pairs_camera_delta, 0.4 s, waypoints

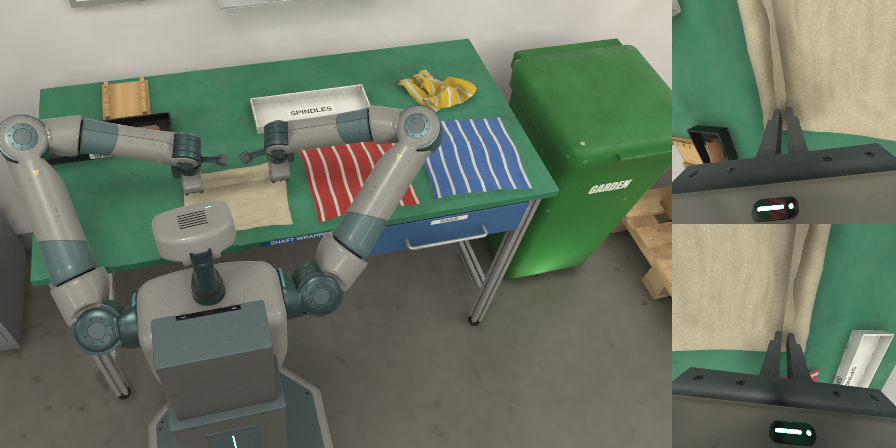R -173 -138 1746, -14 27 95, -20 -95 24, 10. L -387 -104 1706, -13 27 96, 20 95 -24, 10. Base. Camera 2195, 5 -60 -80

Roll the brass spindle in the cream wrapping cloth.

R: position x=+1 y=+4 z=-5 rotation rx=+0.1 ry=+0.4 rz=-0.3 grip=+10 | L: position x=+1 y=+4 z=-4 rotation rx=-0.1 ry=+0.0 rz=+0.0 grip=+11
